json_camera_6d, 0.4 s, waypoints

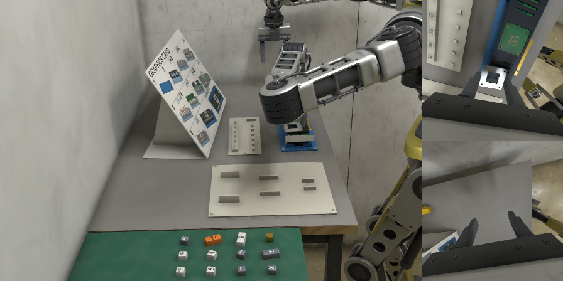R 224 -291 1832, 6 88 46, 100 -4 -7, 67. L 230 -49 1461, 6 86 50, 100 -8 0, 50. Base. Camera 722, -7 -89 -46
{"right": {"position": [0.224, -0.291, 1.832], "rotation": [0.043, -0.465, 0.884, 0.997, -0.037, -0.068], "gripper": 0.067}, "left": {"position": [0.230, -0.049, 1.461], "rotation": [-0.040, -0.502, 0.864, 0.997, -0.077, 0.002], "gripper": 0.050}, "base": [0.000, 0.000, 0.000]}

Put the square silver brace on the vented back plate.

{"right": {"position": [0.224, -0.291, 1.833], "rotation": [0.043, -0.463, 0.885, 0.997, -0.037, -0.068], "gripper": 0.067}, "left": {"position": [0.249, -0.080, 1.529], "rotation": [0.042, -0.469, 0.882, 0.997, -0.036, -0.066], "gripper": 0.040}, "base": [0.000, 0.000, 0.000]}
